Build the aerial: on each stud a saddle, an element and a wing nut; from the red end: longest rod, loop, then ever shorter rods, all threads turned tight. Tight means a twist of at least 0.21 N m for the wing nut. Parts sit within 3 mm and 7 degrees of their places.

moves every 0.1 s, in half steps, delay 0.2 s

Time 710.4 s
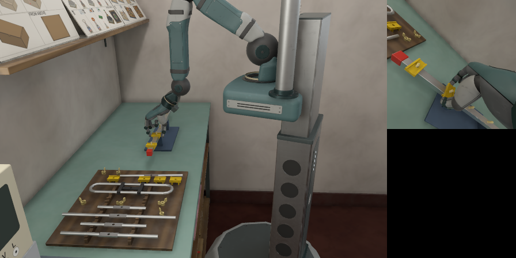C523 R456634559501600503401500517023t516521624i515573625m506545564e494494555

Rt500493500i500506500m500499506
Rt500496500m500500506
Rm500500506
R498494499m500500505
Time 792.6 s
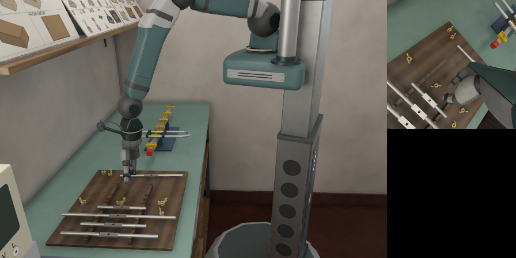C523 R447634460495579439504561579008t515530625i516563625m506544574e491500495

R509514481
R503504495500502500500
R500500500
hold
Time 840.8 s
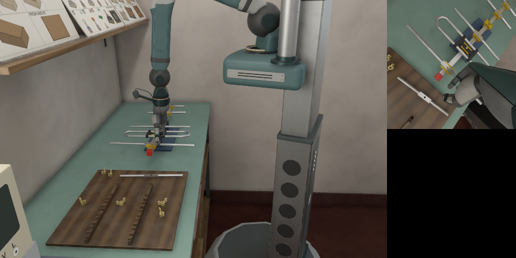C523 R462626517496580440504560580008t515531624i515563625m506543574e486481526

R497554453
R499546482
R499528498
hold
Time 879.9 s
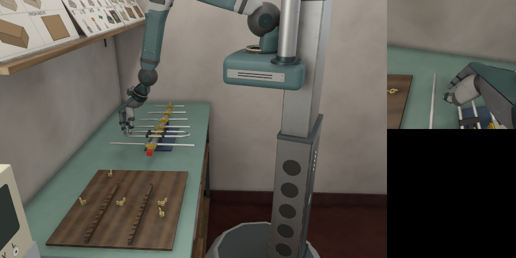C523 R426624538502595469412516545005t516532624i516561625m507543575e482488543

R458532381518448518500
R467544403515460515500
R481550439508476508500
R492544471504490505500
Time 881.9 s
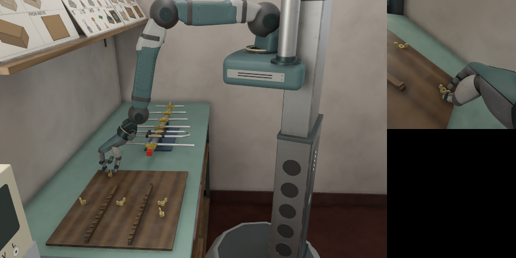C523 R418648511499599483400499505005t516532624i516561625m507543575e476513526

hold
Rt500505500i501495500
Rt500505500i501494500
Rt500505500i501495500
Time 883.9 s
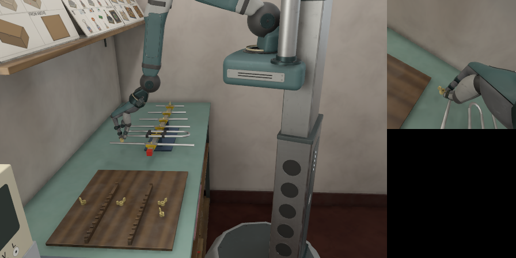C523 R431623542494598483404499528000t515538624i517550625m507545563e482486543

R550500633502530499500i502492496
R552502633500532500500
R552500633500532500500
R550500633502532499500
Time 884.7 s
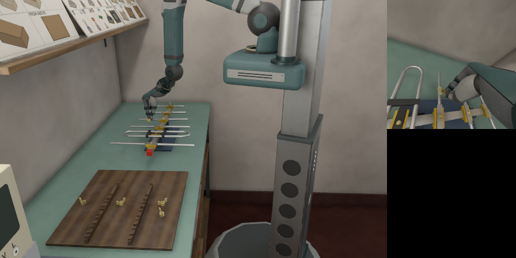C523 R450622590488599487424499564000t515538624i518550625m507545563e492484576

R554504632502530499500t503515495
R552506627502530499500
R545508610500524500500
R535508586500518500500
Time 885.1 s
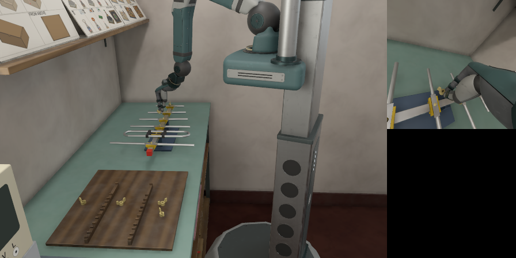C523 R460623616486599490439499579000t515538625i518550625m507545563e500486590

R523510554502510499500
R512510528502506499500t504514495i500495497
R507508510t503510497i499498499
Rt502508498i499499499m500500501
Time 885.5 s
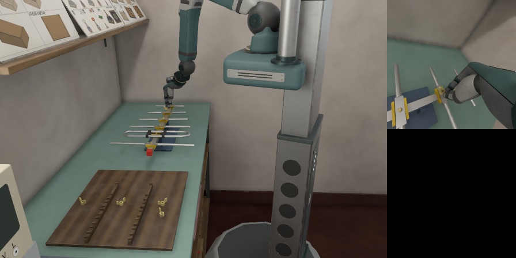C523 R465625628485599492447499585000t516537625i517550625m507545563e505488596

Rt503509497i500499499
Ri500499499m500500502
R498500501t502510497
R497502503
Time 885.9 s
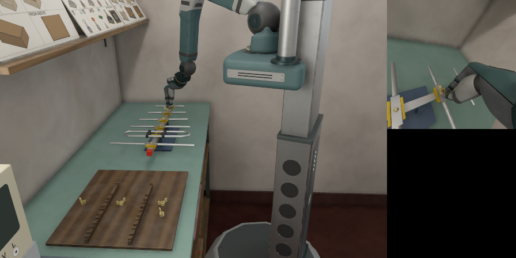C523 R465626628485599492447499585000t516537625i517551625m507545564e505489596

R495506505
R499508504
R501506504
R499504502
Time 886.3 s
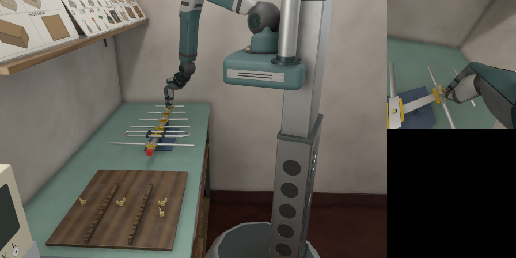C523 R465627629485599492447499585000t516538624i517551625m507545565e505490597

R496502501498500501500
R498502499
R499500496
R503502495
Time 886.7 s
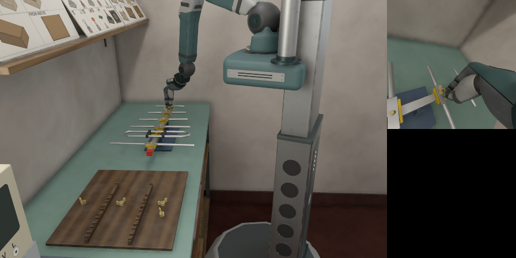C523 R464627629485599491447500585000t516538624i517551625m507545565e504490597

R505502496500500500500
R504502501
R501500504
R499500502
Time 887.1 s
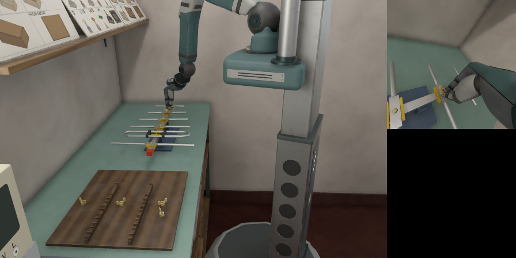C523 R465627629485599491447500585000t516538624i517551625m507545565e504490597

R498502501
hold
R498500501
hold
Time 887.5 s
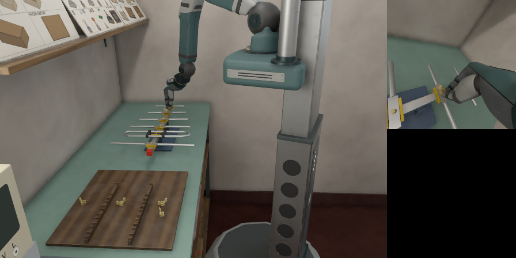C523 R465628629485599491447500585000t516538624i517551625m507545565e504491597

hold
Rt501507498i500499499
R500500500t500502499i500499500
Rt500499500i500501500
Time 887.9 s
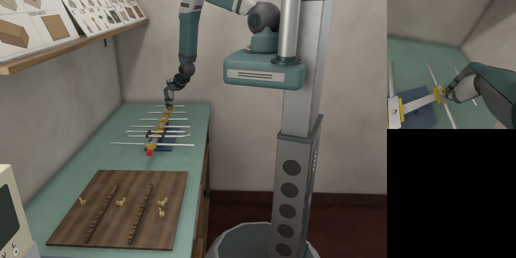C523 R464628629485599491447500585000t516538624i517551625m507545565e504491597

Rt500497500i499503501
Rt500495500i499505501
Rt500484500i498521500m500499504
Ri498522500m500500506
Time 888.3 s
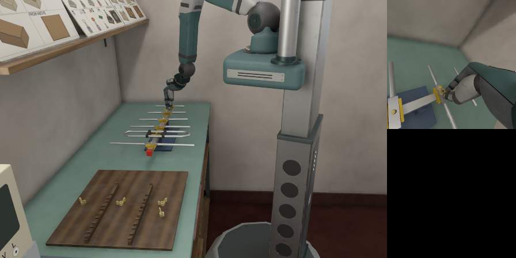C523 R464628629485599491447500585000t515534625i516553626m507545565e504491597

Rt500493499i499515499m500500503
Rt500501500i500503499m500500502
Rm500500502
R501500498501496498500
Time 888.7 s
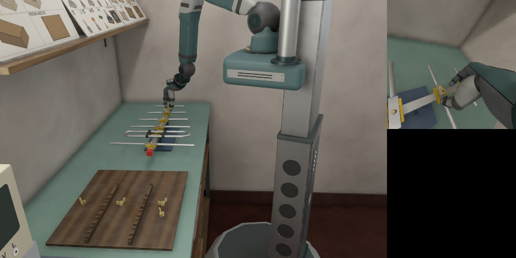C523 R464628629485599491447500585019t515523625i515571626m507544570e504491597

R503500489506478486500m500500502
R505502482511460474500i500499500m500500502
R515500485516450467500
R523498492514452467500m499500502
R524498491509470479500
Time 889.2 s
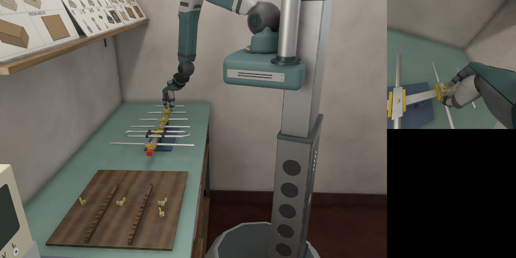C523 R466628627499600496433503574018t515524625i515570626m507544572e504489596

R522498481m500500501
R515500473499496498500i500497499
R506500471500496500500
R494502473500494500500i501495499
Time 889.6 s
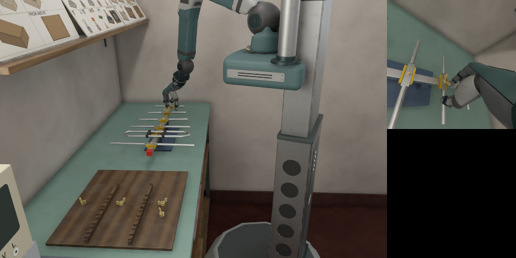C523 R471627624511599502421508560019t515524625i515573626m506544574e504487595

R483500476500494500500
R474500482500494500500i501496500
R471500492500494500500i501498500
R469502502
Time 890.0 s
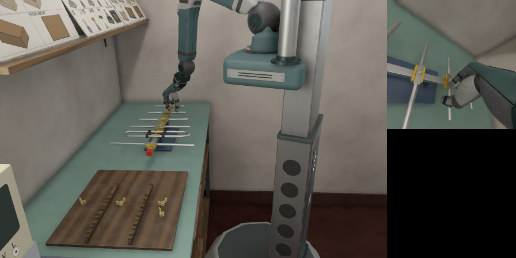C523 R470627620512599502418508557016t515524625i515568625m507544574e502486592

R470502511i501502501
R476500519i500504501
R486500525500502500500i500505501
R497500528500506500500i499506501
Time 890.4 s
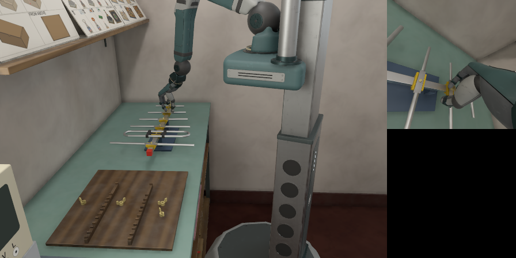C523 R464628621512599503417508555015t515525625i516565625m507544574e501488592

R508500527500506500500i499506501
R517500522500506500500
R524500518500506500500i498505500
R529500508500506500500
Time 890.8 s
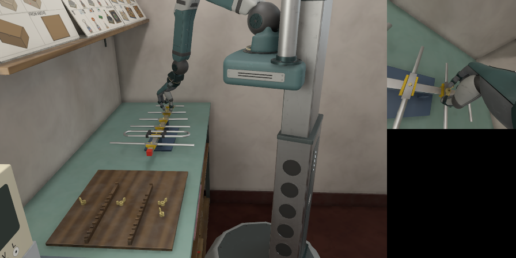C523 R464628625512599502419508558017t515525625i516569626m507544574e502488594

R531500498i499500500
R528500488i499497500
R523502479i500496499
R514502475500498500500i500494499
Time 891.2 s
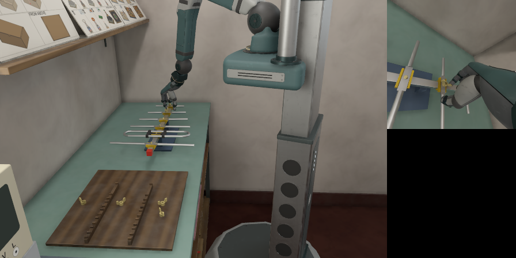C523 R469628626512599502421508560020t515525625i514575626m507544574e504487595

R504502472500496500500i501493499
R492500473500494500500i501492499
R483500476499494498500
R474500482499494498500i502493499
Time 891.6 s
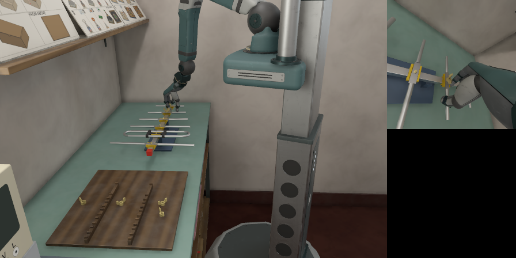C523 R471628621511599502419508559019t515524625i514572625m507544574e503487594

R469500492500494500500i501497500
R468500505
R473502514i500502501
R479502522i500505501
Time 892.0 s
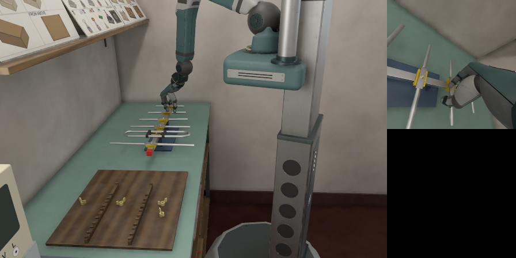C523 R466628620512599503417508556014t515525625i516563624m507544574e501487592

R489502526500502500500i500506501
R499500527500504500500i499507501
R508500527500506500500i499507501
R519500522500506500500i498507501
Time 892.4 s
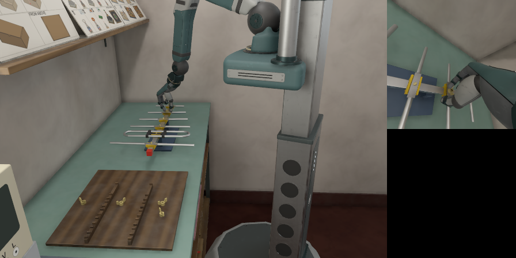C523 R463628623512599502418508556015t515525625i516565625m507544574e501489593

R527500515500506500500
R530500504500506500500
R529500494
R525500485i500498500
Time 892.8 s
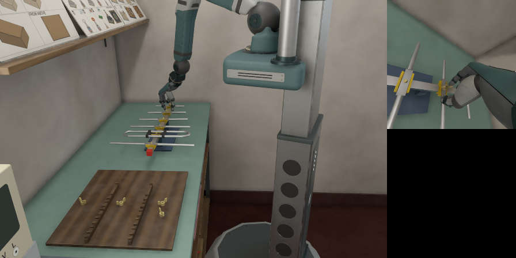C523 R467628627512599502420508560019t515525625i515573626m507544574e503488595

R519500480i500496499
R510500485i500494499
Ri500492499
Ri501492499
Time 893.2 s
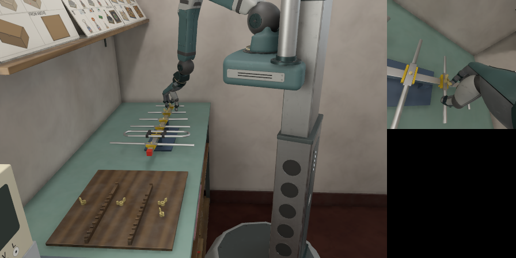C523 R471628624511599502421508560020t515525625i514575626m507544574e504487595

hold
Ri501493499
hold
hold
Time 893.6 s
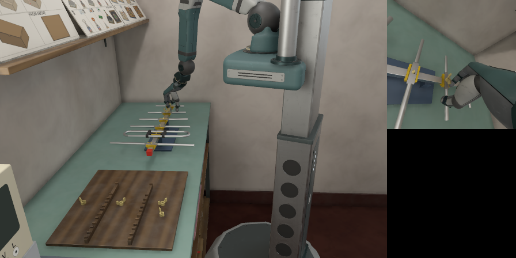C523 R471628624511599502421508560018t515524625i514570625m507544574e504487595

hold
R499500488500496500500i501497500
R498500478i501499500
R490500474500494500500
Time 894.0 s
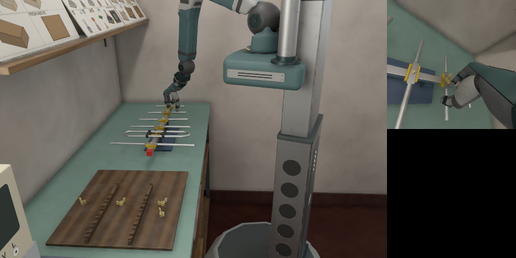C523 R471628624512599502421508560016t515524625i515567625m507544574e504487595

R481500478500492500500
R471500487i501500500
R468502499500496500500i501502500
R471502508i500503500
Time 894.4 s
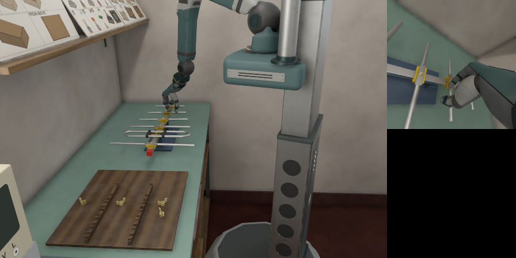C523 R468628619512599502418508557015t515525625i516565625m507544574e502487592

R475502515i500505501
R484500523i499506501
R491500527500504500500i499507501
R504500528500506500500
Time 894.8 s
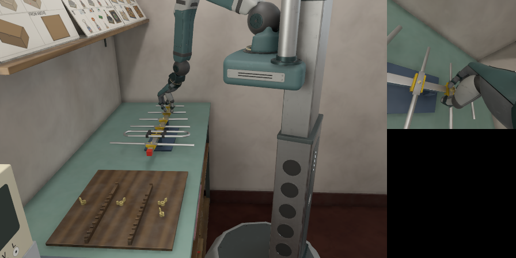C523 R463628621512599502417508556015t515525625i516565625m507544574e501488592

R513500525500506500500i499505501
R522500519500506500500i499504501
R528500511500506500500i498502501
R529500500
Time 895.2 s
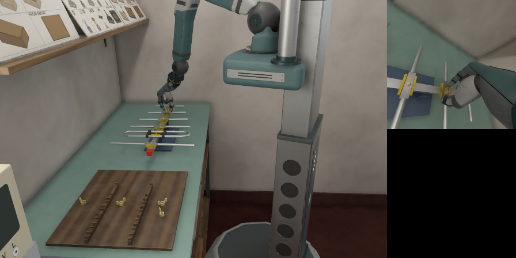C523 R464628626512599502419508558018t515525625i516571626m507544574e503489594

R529500492500502500500i499498500
R524500483i500496499
R518500476500498500500i500494499
R507502473500496500500i501493498
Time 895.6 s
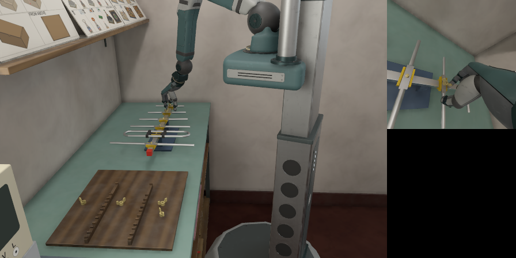C523 R470628626512599502421508560020t515525625i514575627m507544574e504488595

R496502472500494500500i501492499
R487502475500494500500i501493499
R478500479499494498500i501494499
R472500489499494498500i501496499
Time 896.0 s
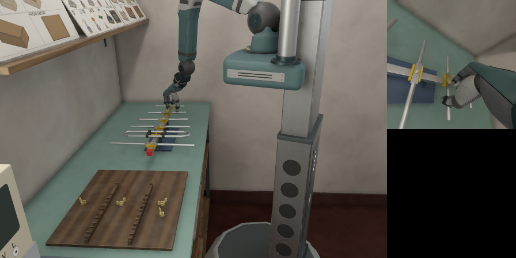C523 R470628620511599502419508558017t515524625i514569625m507544574e503487593

R468500499
R472502510500498500500i500502501
R476502519i500504501
R484502525500502500500i500506501
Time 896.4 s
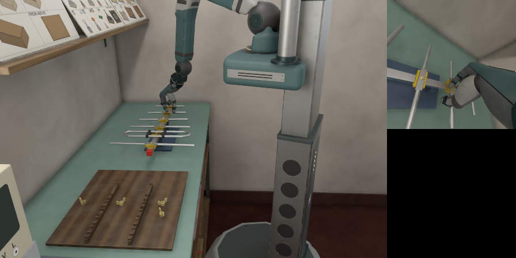C523 R466628620512599502417508556014t515525625i515563624m507544574e501488592

R494500529500504500500i500507501
R506500527500506500500i499507501
R517500522500506500500i499506501
R525500516500506500500i499505501
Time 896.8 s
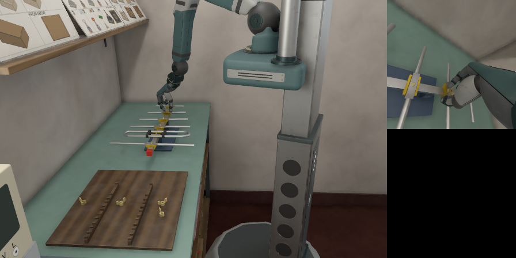C523 R463628625512599502419509557016t515525625i516567625m507544574e502489593

R529500508500506500500i499503501
R528500496i499500500
R524498489i499498500
R515484496497502497500i499496500
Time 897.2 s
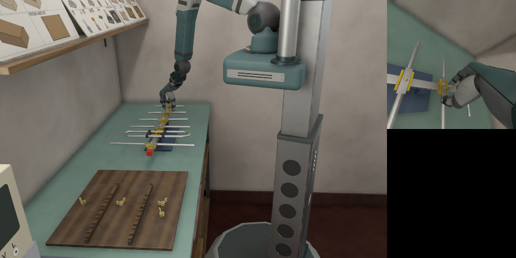C523 R467628627512599501421508560019t515525625i515574626m507544574e504488595

R502470508492502492500i500494499
R485476521472504475500i501492499
R468492528455506457500i501493499
R463502529449508450500i500498500
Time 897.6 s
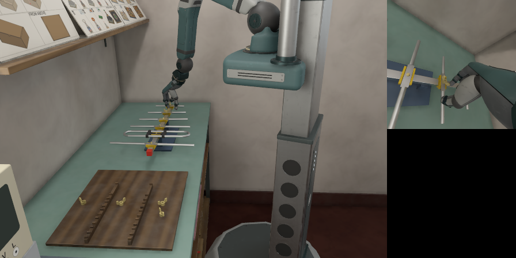C523 R469624627519598493423519561018t515525625i515571626m507544574e505485595

R468504526453508453500
R482502516469504469500i500501500
hold
R500498500497500497500
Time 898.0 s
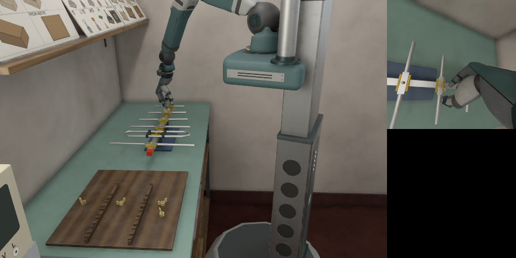C523 R464625631544582464436557552017t515525625i515569626m507544574e502498598

hold
R500500500
Rt505505500i503499500
Rt516510500i505485498
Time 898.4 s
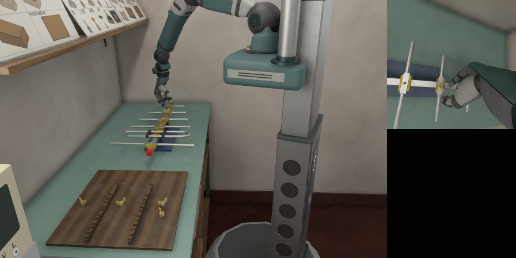C523 R464624631547580462438560551017t515525625i515569625m507544574e501499598

Rt516509500i505480494
Rt514506499i502480493
Rt512502498i500485493
Rt511501498
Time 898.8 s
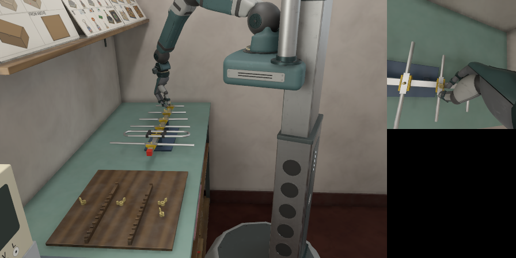C523 R464624631547580462438560551000t532534625i521550620m506544574e501499598

Rt510500498
hold
hold
hold
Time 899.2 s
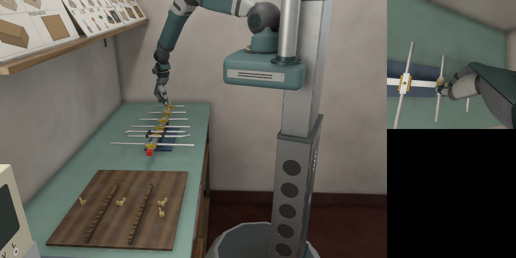C523 R464624631546580462438560551000t545534623i520541616m506544574e501499598

R496510499500482500500
R492522500500466500500
R491530498500462500500
R494530500500468500500
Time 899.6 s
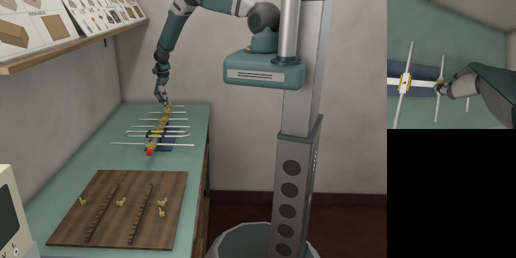C523 R463625631549580466434560546000t546534622i520541616m506544574e500501598

R498524499500480500500
R500518500500500500500
R509510502500544500500
R518504503501588502500
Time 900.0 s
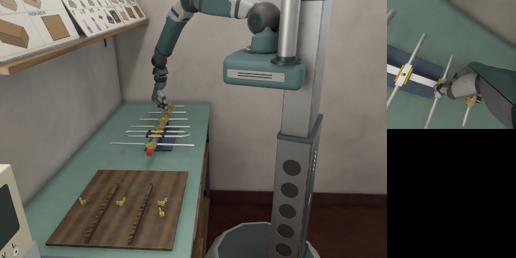C523 R462631631555580475427560533000t546534622i520541616m506544574e499506598

R525502499501612502500t499502499i500500499
R526500495500616500500t501505498
R524500489500616500500t501507497i500500499
R521500486500616500500t501509497i500498499
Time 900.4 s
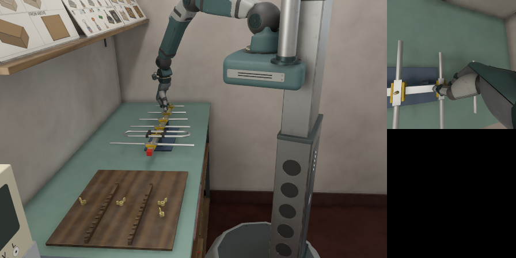C523 R465632630525580446466560573000t546532622i520542616m506544574e503502600

R518500482500618500500t500510497
R513500480498618499500t500511497i499496499
R508500477498618499500
R504502476499614498500
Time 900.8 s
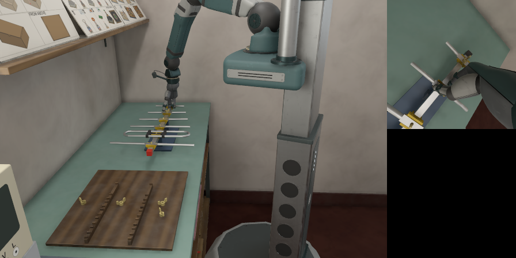C523 R467632627476580445530560574000t547532622i520543616m506544574e505496600

R500502477500600500500t498504500i501498499
R496502480500584500500t499507499i501497499
R494502485499564498500t500512497
R490502488499548498500t499521494i499494497
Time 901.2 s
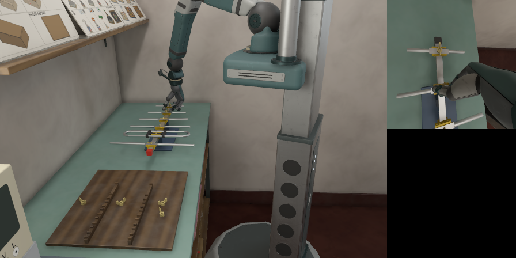C523 R467632624446580473571560536002t545527624i520544617m506544574e503493597

R492504494499528498500t498527492i498491495
R492504500500512500500t497532490i497488493
hold
hold
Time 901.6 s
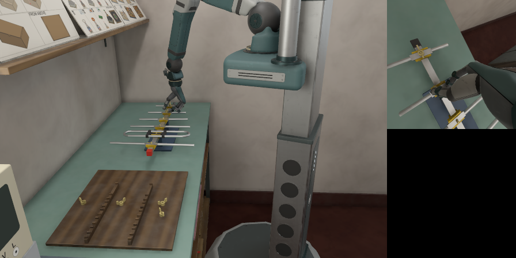C523 R466632623442580485578560519004t545525624i523544618m506544574e502492596

R498494509500454500500t501506499i499497499
R500482516500412500500t501501500i500499500
R501464518500410500500t500498500i500499499
R496448509501434502500
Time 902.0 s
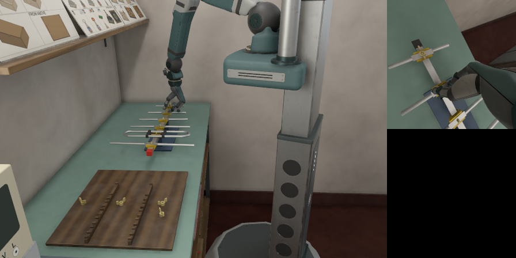C523 R466631624446580474572560534000t544531623i521546619m506544574e503492597

R472464475503446503500t490496501i500505503
R443488439506446507500t486499502i499509506
R421506412508438508500t482502501i498511506
R412506400511432509500t487504500i496510504
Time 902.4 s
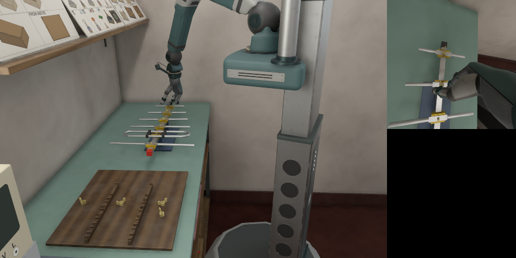C523 R462623619465580452543560567005t536527625i521549621m506544574e502487593

R410506394511428511500t486504499i496507502
R408506393511428511500i497505501
R405508392513430511500t493502500
R405506390513430511500t497501500
